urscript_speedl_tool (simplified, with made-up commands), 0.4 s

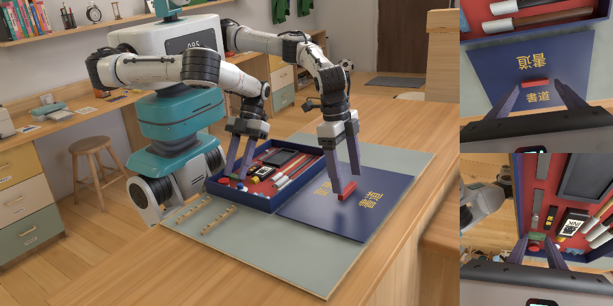R -56 516 1007, -38 81 -44, 76 0 -65, 44. L 234 498 865, 11 99 -10, 65 0 76, 96. Base. Camera 554, -6 41 91, 99 14 0

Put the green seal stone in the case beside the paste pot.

right: speedl(in_tool([-0.001, -0.001, -0.003, 0.00, 0.00, 0.00]), a=5)
right: rq_move(138)
left: speedl(in_tool([0.000, 0.000, 0.000, 0.00, 0.00, 0.00]), a=5)
left: rq_move(64)
set_base([0.000, 0.000, 0.000])
